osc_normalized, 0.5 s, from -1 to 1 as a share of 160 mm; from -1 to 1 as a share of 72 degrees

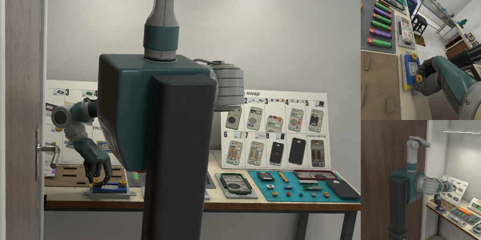R 508 -1 42, -3 -2 -100, -73 -68 4, 25, tips 16 27 123, 25 68 125, 6 65 124, -11 43 56, -22 42 51. Base. Camera -1098 444 768, 88 -39 -29, -38 -92 9

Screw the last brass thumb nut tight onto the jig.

[0.001, 0.000, -0.002, 0.001, 0.001, -0.006, 0.91, 0.002, 0.103, -0.023, -0.012, -0.077, -0.018, 0.000, -0.062, -0.014, 0.008, -0.015, 0.054, 0.001, -0.008, 0.040, 0.000, 0.000, 0.000]
